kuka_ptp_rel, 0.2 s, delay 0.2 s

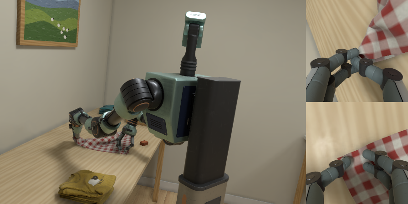R joints 28 -10 78 12 -106 -20, 550 -91 28, -4 33 -94, 89 45 12, 18, tips 0 -18 146, 12 17 147, -12 17 147. L joints 46 -7 43 18 -48 -19, 786 91 64, 63 -34 -70, -71 11 -70, 0, tips 0 -1 141, 12 -5 146, -12 3 142. Torso joints 711. Base. Camera -726 885 646, 72 -66 -19, -65 -75 12

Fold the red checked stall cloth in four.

R: PTP_REL {A1 1.45, A2 -0.37, A3 -2.17, A4 -0.72, A5 -0.67, A6 -1.51}
R: GRIP(32.6)
R: SET_thumb({thumb_x 0.0, thumb_y -2.7, thumb_z 0.0})
R: SET_index({index_x 0.0, index_y 2.7, index_z 0.0})
R: SET_middle({middle_x 0.0, middle_y 2.9, middle_z 0.0})
